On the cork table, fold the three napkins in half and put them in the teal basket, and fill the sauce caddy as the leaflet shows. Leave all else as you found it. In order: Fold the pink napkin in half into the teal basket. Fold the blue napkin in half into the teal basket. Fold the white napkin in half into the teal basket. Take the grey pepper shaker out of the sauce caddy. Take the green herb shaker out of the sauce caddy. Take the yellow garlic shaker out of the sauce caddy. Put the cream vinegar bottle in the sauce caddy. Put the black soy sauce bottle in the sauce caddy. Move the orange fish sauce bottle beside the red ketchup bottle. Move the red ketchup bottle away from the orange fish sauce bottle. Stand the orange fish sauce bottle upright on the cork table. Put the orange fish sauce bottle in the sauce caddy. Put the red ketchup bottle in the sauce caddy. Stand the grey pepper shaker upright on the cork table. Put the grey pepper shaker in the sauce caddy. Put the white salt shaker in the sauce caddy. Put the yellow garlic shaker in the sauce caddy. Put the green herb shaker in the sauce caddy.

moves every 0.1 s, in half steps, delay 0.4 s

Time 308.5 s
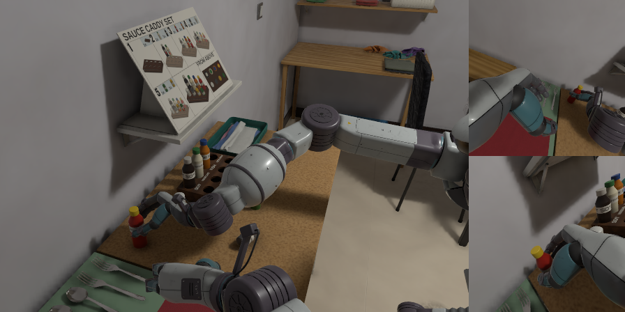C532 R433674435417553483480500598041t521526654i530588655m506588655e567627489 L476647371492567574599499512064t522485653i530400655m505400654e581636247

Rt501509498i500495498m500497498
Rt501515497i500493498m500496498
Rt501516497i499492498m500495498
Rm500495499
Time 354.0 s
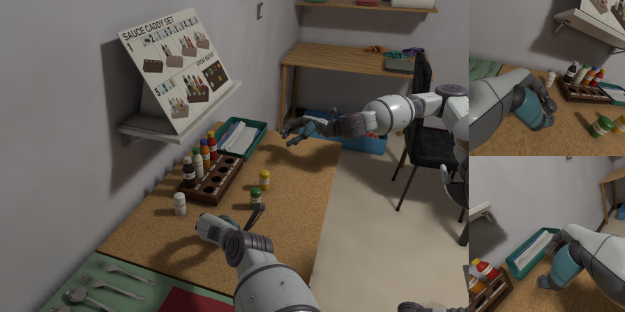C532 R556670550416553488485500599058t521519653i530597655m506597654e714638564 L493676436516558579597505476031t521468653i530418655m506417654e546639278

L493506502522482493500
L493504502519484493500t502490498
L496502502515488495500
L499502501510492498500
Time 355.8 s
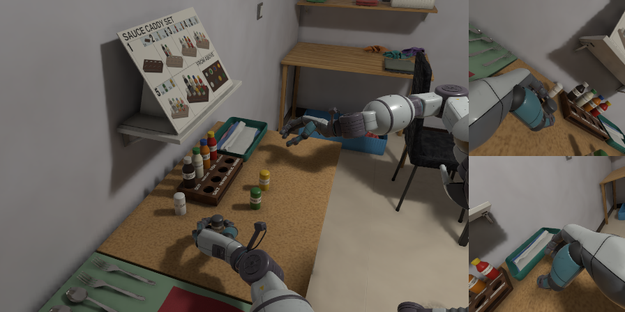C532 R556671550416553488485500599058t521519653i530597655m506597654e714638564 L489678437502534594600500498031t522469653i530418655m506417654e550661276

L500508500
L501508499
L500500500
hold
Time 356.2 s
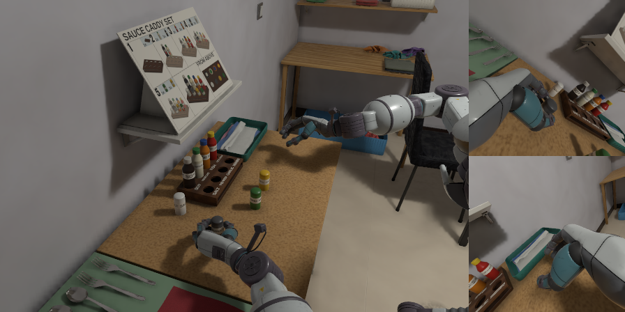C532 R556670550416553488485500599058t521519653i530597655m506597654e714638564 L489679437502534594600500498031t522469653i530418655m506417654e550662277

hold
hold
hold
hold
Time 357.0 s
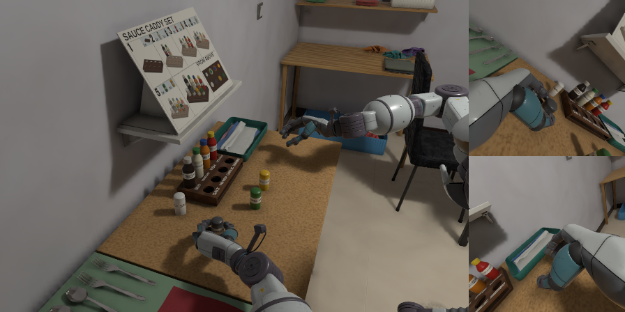C532 R556670550416553488485500599058t521519653i530597655m506597654e714638564 L489680437502534594600500498031t522468653i530418655m506417654e550662277

Lt500501500i500499500m500499500
Li500499500m500499500
Lt500502500i500497500m500497500
Lt500506500i500493500m500494500
Lt500509500i500490500m500491500
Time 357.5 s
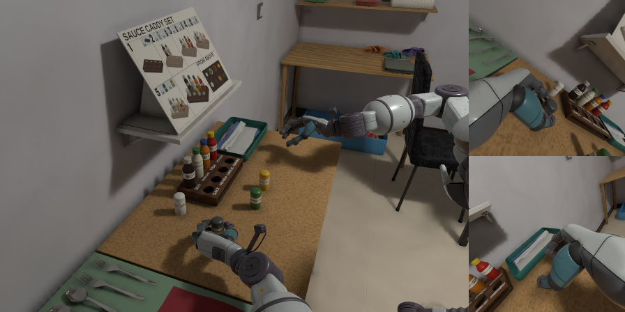C532 R556670550416553488485500599058t521519653i530597655m506597654e714638564 L489680437502534594600500498034t522470653i530416655m506416654e550662277

Lm500492500
Lt499504500
hold
hold
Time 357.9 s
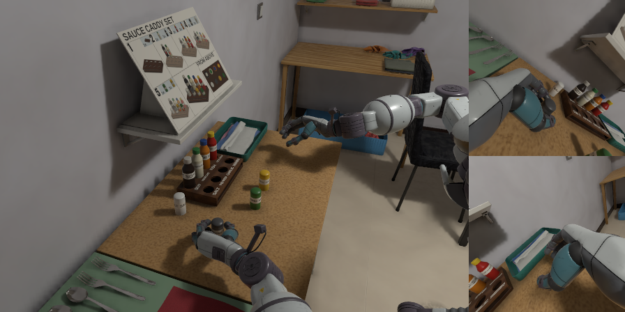C532 R556670550416553488485500599058t521519653i530597655m506597654e714638564 L489680437502534594600500498045t522475653i530410655m506410654e550662277

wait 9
L501496501492498500500
L503494503483496501500
L502492504477494501500
L502496504476494500500
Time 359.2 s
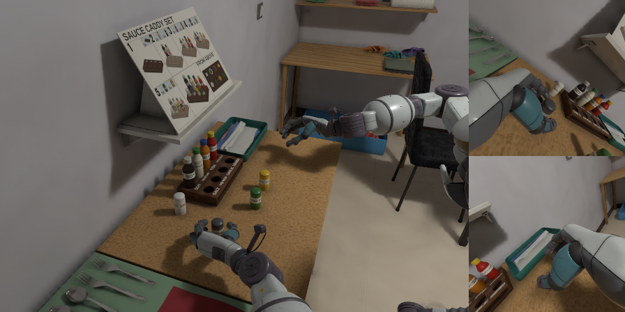C532 R556670550416553488485500599058t521519653i530597655m506597654e714638564 L489680437502534594600500498054t521479654i530405655m506405654e550662277

L499494504476494500500
L502494504479494500500
L500494503486496501500
L501498501
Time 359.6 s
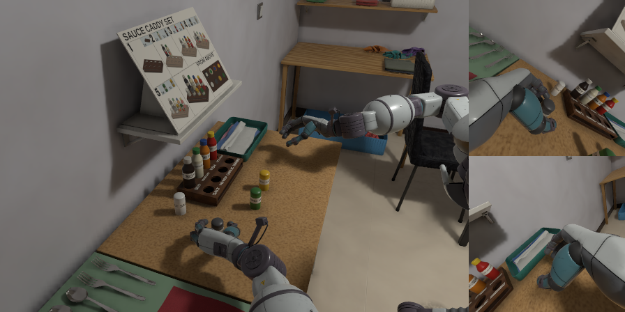C532 R556670550416553488485500599058t521519653i530597655m506597654e714638564 L489679437499544590600500501054t521479653i530405655m506405654e547656279

hold
hold
Lt500496500i500503500m500502500
Lt500493500i500506500m500505500
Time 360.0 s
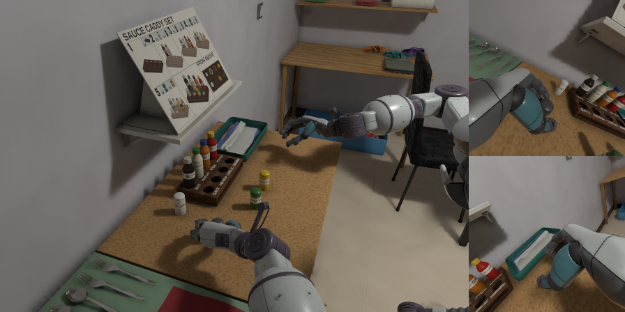C532 R556671550416553488485500599058t521519653i530597655m506597654e714638564 L489679438496555584600500504054t521479653i530405655m506405654e545653281

hold
Lt500495500i500506500m500505500
Lt500495500i500506500m500505500
Li500506500m500505500
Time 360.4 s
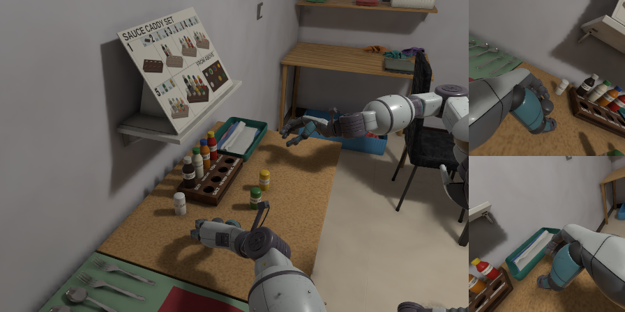C532 R556670550416553488485500599058t521519653i530597655m506597654e714638564 L489679438496555583600500504048t521476654i530408655m506407654e545653281

Lt500495500i500506500m500505500
Lt500495500i500506500m500505500
Lt500495500i500506500m500505500
Lt500500499i500506500m500500499
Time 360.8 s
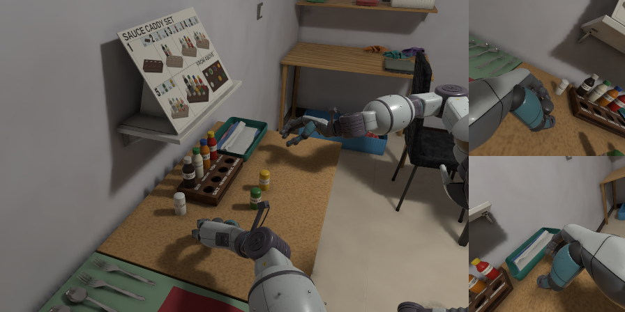C532 R556670550416553488485500599058t521519653i530597655m506597654e714638564 L489679438496555583600501504034t521470654i530417655m506414654e545653281

Lt500496499i500502499m500501499
Lt500491498i499504498m500502499
Lt501487497i499505497m500504499
Li499506498
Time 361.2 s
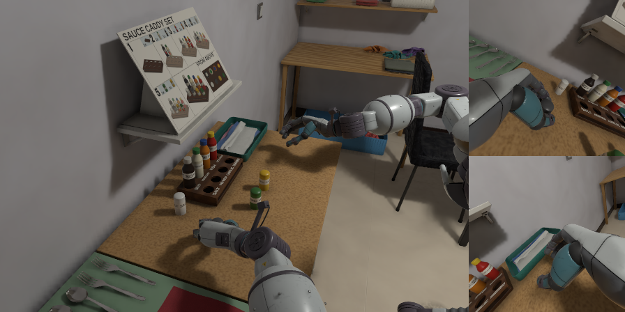C532 R556670550416553488485500599058t521519653i530597655m506597654e714638564 L489679438496555583600501504029t521469654i530421655m506416655e545653281

hold
Li500507499
hold
Li500507498
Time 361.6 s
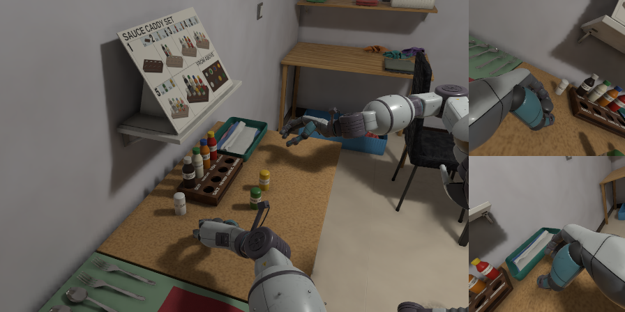C532 R556670550416553488485500599058t521519653i530597655m506597654e714638564 L489679438496555583600501504027t522466653i530421654m506416654e545653281

hold
hold
L500498500
L500494500
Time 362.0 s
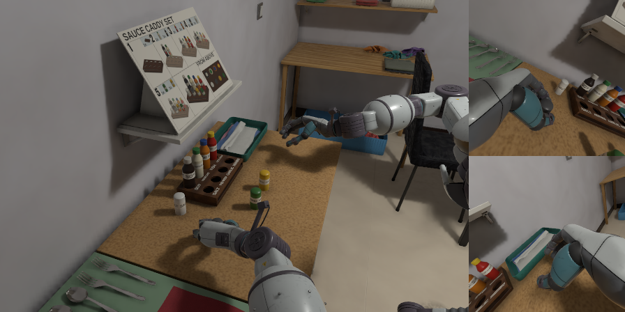C532 R556670550416553488485500599058t521519653i530597655m506597654e714638564 L489679438496555583600501504027t522466653i530421655m506416654e545653281

L499492501
L500492500
L500496500
hold
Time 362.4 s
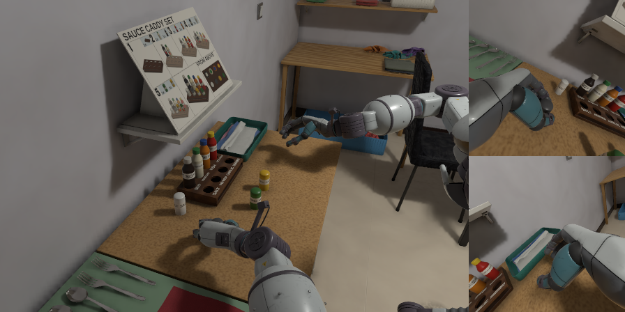C532 R556671550416553488485500599058t521519653i530597655m506597654e714638564 L489678438496555583600500504027t522466653i530422654m506416654e545653281

hold
hold
hold
hold
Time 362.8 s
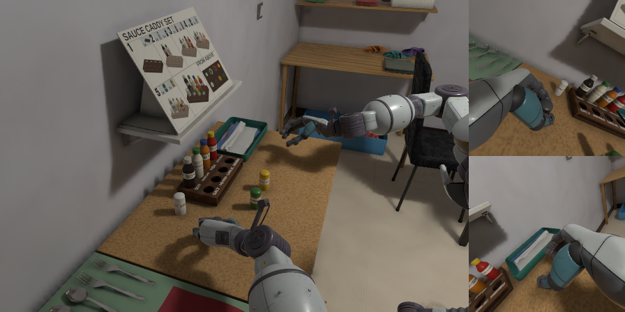C532 R556670550416553488485500599058t521519653i530597655m506597654e714638564 L489677438496555583600501504027t522466653i530422654m506416654e544652281

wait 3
L500494506500498500500
L501486511500496500500e489490515
L504474522500494500500
L506466535500490500500
L507464549500486500500
L503470559500484500500
L500474568500482500500e456500584
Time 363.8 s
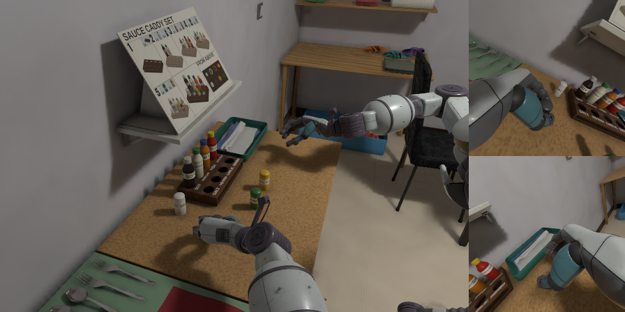C532 R556670550416553488485500599058t521519653i530597655m506597654e714638564 L489675440494555583600500507027t522466653i530422654m506416654e543651284

L499480572499482501500e455496594
L501482574499482501500t500490498m500505498e458498597
L502484572500480500500e462502601
L501484574500480500500e467502602
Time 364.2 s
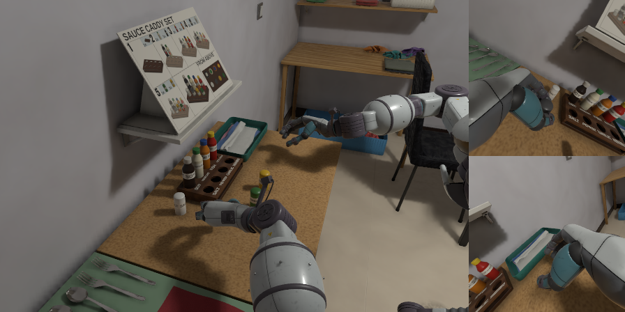C532 R556670550416553488485500599058t521519653i530597655m506597654e714638564 L490668451486555583598500517027t522466653i530422654m506416654e535652297

L501488574499482501500e473502605
L501492574499482501500e477500603
L502496575500484500500e481500604
L502500575500484500500e485498603
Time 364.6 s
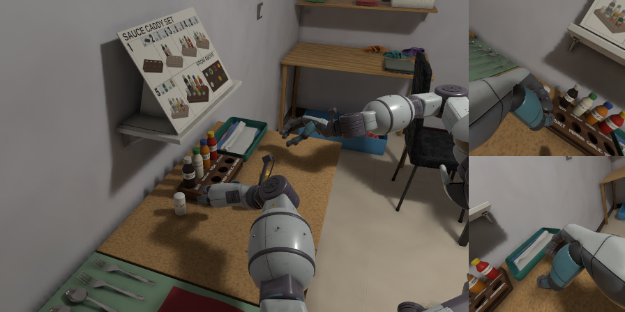C532 R556670550416553488485500599058t521519653i530597655m506597654e714638564 L489665466475555580595500530027t521466653i530422654m506417654e527652317

L502500575500484500500e491500602
L502500575499484501500e497502605
L501504571499484501500e501504600
L495510563500488500500e503502581
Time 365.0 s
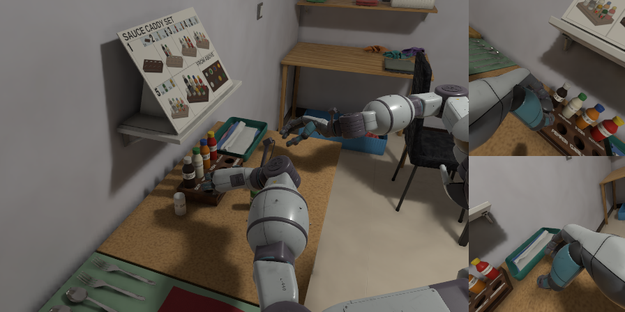C532 R556671550416553488485500599058t521519653i530597655m506597654e714638564 L489664481466555576591500541027t521466653i530422654m506417654e523652338

L487514550e504504561
L485512535501496501500e503504538
L490508520
L498504509
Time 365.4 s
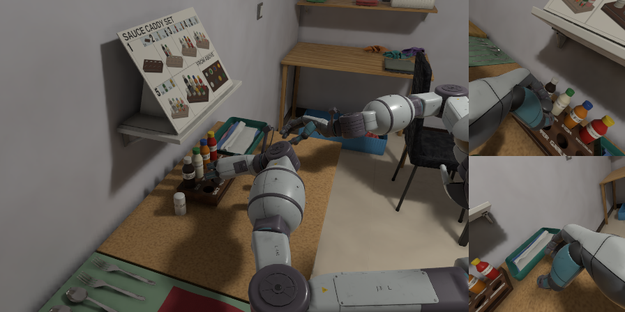C532 R556671550416553488486500599058t521519653i530597655m506597654e714638564 L488665495458555572587500550027t521466653i530422654m506417654e523652357

L500500503
hold
hold
hold
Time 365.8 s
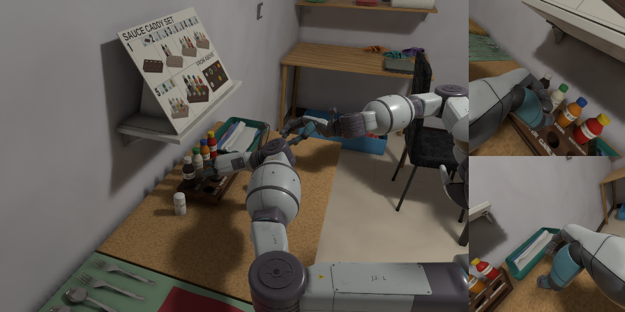C532 R556671550416553488485500599058t521519653i530597655m506597654e714638564 L486667500457555572586500551027t521466653i530422654m506417654e523653363

L499500501497500500500
L500502503
L500502503497500500500
L500504503497500500500
L500504503497500500500
L501508501
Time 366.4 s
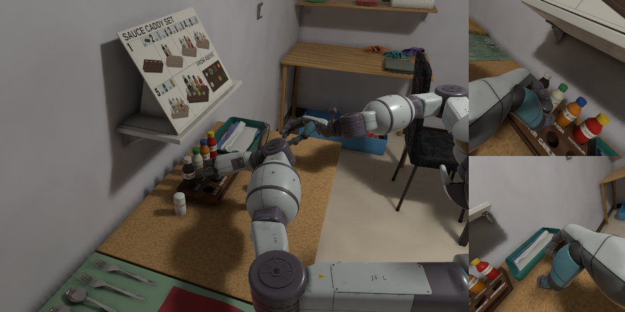C532 R556670550416553488485500599058t521519653i530597655m506597654e714638564 L486667501457555571586501551027t521466653i530422654m506417654e523652364

L500510500
L500510500
L500508500
L500508500
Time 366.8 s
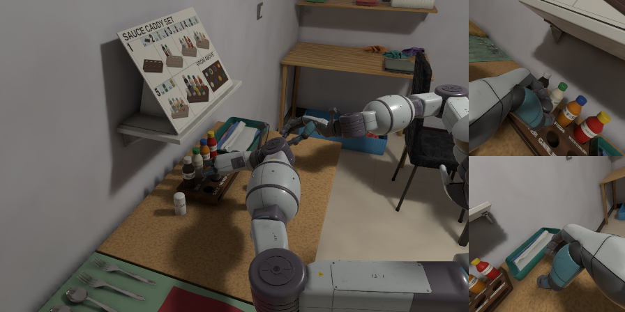C532 R556670550416553488485500599058t521519653i530597655m506597654e714638564 L486668501457556570586502551027t521466653i530422654m506417654e523653364

L500508500
L500510500
L500508500
L500508500
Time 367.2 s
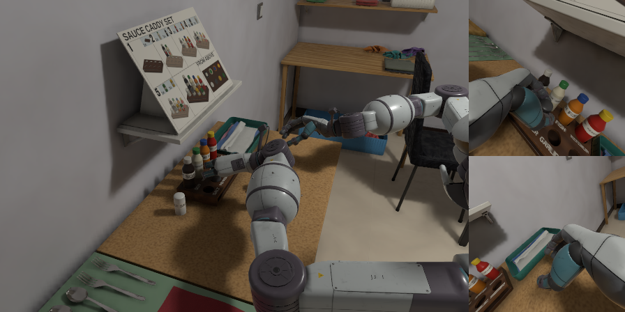C532 R556671550416553488485500599058t521519653i530597655m506597654e714638564 L486670501457556570586502551027t521466653i530422654m506417654e524654364

L500508500e500498497
L501510499
L501508499
L500510500
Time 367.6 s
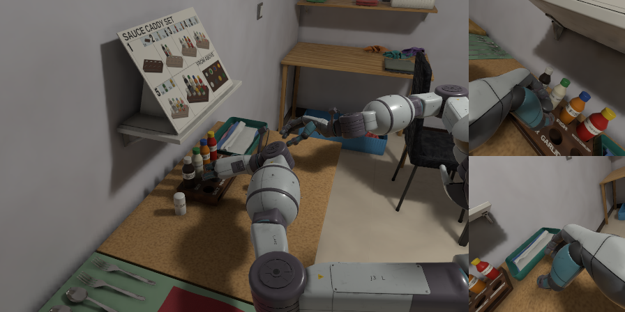C532 R556671550416553488485500599058t521519653i530597655m506597654e714638564 L486671501457556570586502551027t521466653i530422654m506417654e524655364

L500510500
L500510500
L500508500
L500508500
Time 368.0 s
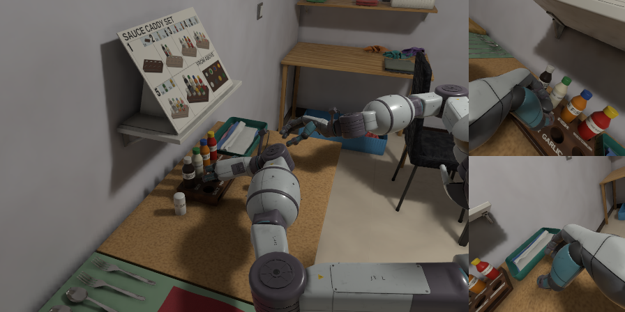C532 R556670550416553488485500599058t521519653i530597655m506597654e714638564 L486673501457556570586502551027t521466653i530422654m506417654e524656364

hold
L500500500
hold
hold
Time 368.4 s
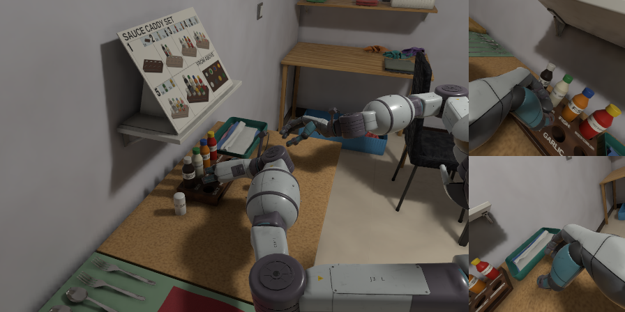C532 R556670550416553488485500599058t521519653i530597655m506597654e714638564 L486675501457556570586502551027t522466653i530422654m506417654e524657364

hold
hold
hold
Lt500493499i500504499m500504499
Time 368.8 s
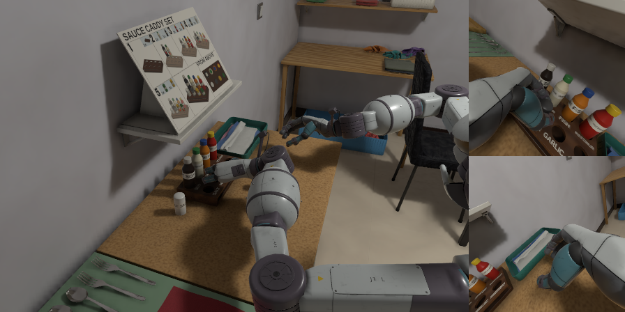C532 R556670550416553488485500599058t521519653i530597655m506597654e714638564 L486675501457556570586502551027t521466653i530422654m506417654e524657364

Lt500498500i500501500m500501500
Lt500501500i500499500m500499500
hold
Lt500501500i500499500m500499500
Li500499500m500499500
Lt500503500i500496500m500496500
Lt500507500i500490500m500492500
Lt500510500i500487500m500490500
Lt500510500i500487500m500490500
hold
Lm500498501
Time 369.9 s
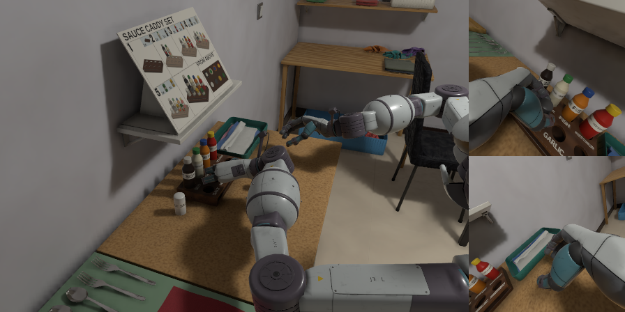C532 R556670550416553488485500599058t521519653i530597655m506597654e714638564 L486675501457556570586502551040t521473653i530414654m505410654e524657364

hold
hold
hold
hold
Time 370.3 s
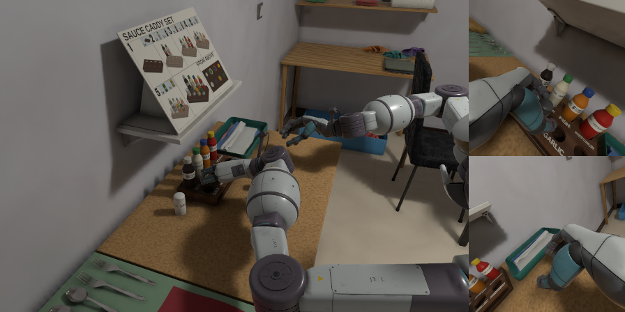C532 R556670550416553488485500599058t521519653i530597655m506597654e714638564 L486675501457556570586502551057t521481653i530403654m505403655e524657364

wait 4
L503496494
L508490485
L514480472
L519472461
L510468447500504500500e495486446
L497470438501506499500e494482427
L482472430503508500500e497484414
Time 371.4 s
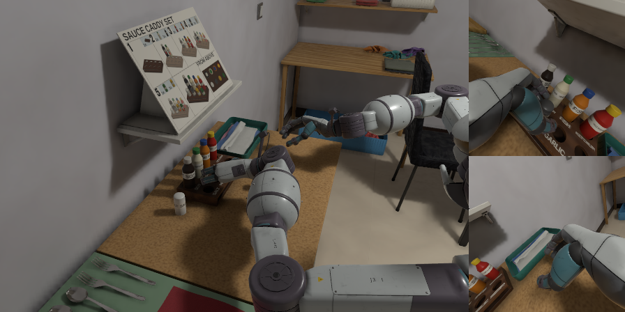C532 R556671550416553488485500599058t521519653i530597655m506597654e714638564 L487673499457556570586502551057t521481653i530403654m505403655e524656361

L474476428503508500500e501490409
L467480427503508500500e505494408
L464488430503510497500e508494408
L460498431501510499500e511496410
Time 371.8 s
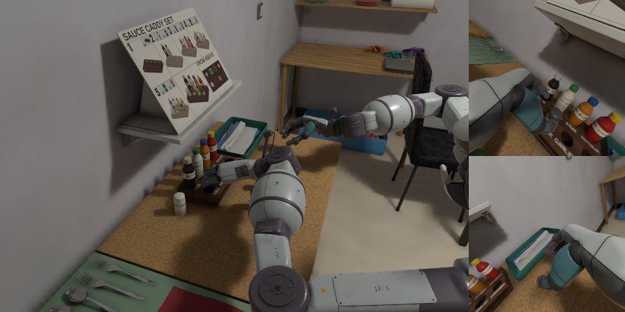C532 R556671550416553488485500599058t521519653i530597655m506597654e714638564 L488667486459556572587502548057t521481653i530403654m505403655e523653348

L456504433500510500500e514496416
L453510436500510500500e517500418
L452512437503510500500e520502421
L451520444500508500500e519506434
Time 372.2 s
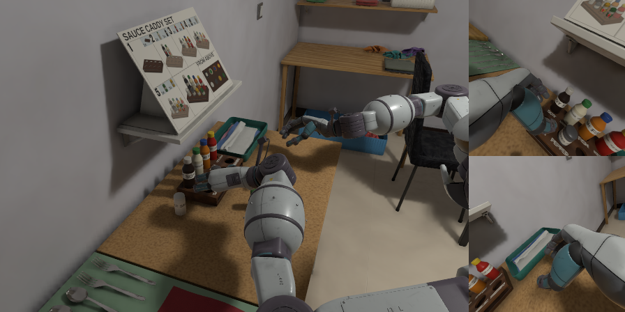C532 R556671550416553488485500599058t521519653i530597655m506597654e714638564 L481664472464555575590500543057t521481653i530403654m505403655e524652329

L450526457500506500500e515506454
L451532483
L458536502
L469528510
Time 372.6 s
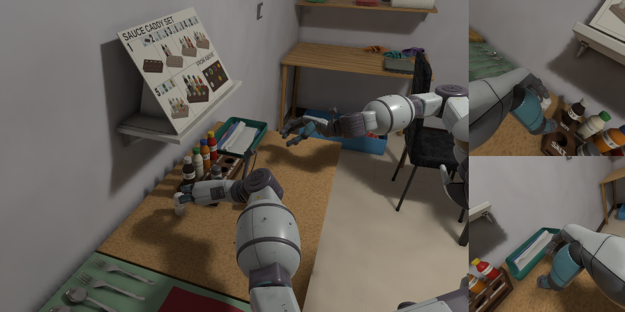C532 R556670550416553488485500599058t521519653i530597655m506597654e714638564 L473666461468554578593500537057t521481653i530403654m505403655e528652314

L481518507500500500500
L492508503
hold
hold
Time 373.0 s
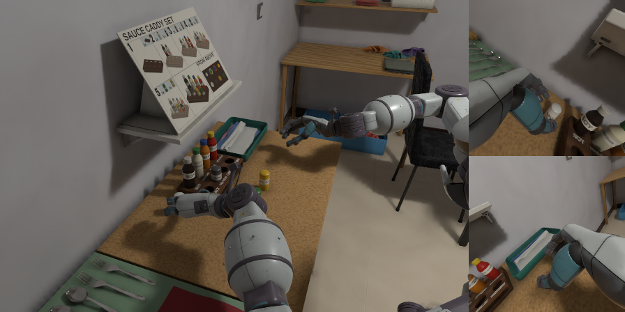C532 R556671550416553488485500599058t521519653i530597655m506597654e714638564 L463672458470555578594500535057t521481653i530403654m505403655e529655313

hold
L497502506
L494506513
L491510522
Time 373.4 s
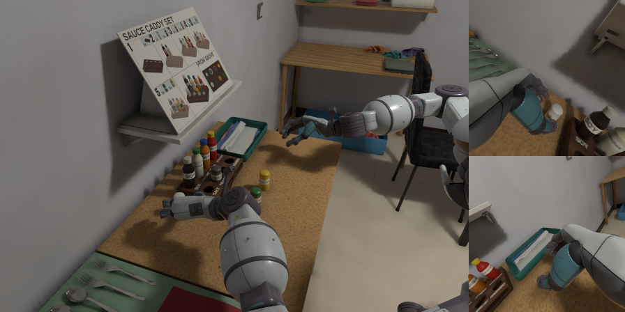C532 R556670550416553488485500599058t521519653i530597655m506597654e714638564 L462674458470555578594500535057t521481653i530403654m505403655e529656314

L489514527e493502526
L487514532e493502529
L489514530e494506530
L490512523e496508526
L492508517e497506519
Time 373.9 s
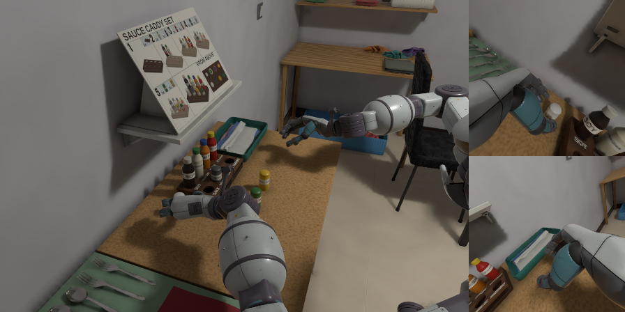C532 R556670550416553488485500599058t521519653i530597655m506597654e714638564 L460675461470555578594500535057t521481653i530403654m505403655e528657318

L495504509e498502509
L499500504501500501500
hold
hold
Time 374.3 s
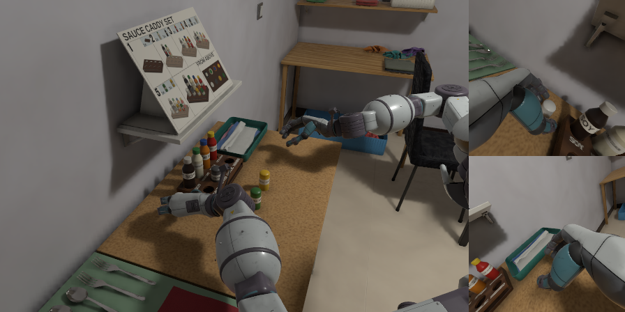C532 R556671550416553488485500599058t521519653i530597655m506597654e714638564 L458678467471555578594500535057t521481653i530403654m505403655e527658323

Lt500497500i500502500m500502500
Lt500494500i500505500m500506500
hold
Lt500495500i500505500m500506500
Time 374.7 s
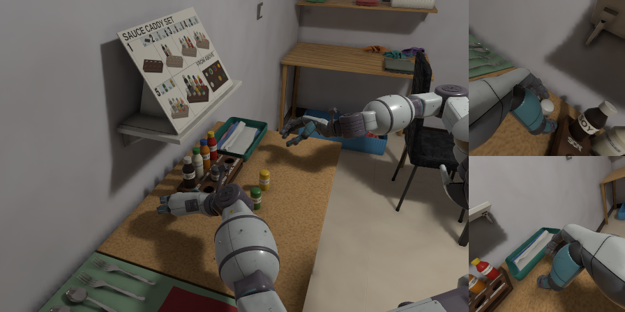C532 R556670550416553488485500599058t521519653i530597655m506597654e714638564 L458678468470554579594500535057t521480653i530404654m505403655e526658323

Lt500496500i500505500m500506500
Lt500496500i500505500m500506500
Lt500496500i500505500m500506500
Lt500496500i500505500m500506500
Lt500496500i500505500m500506500
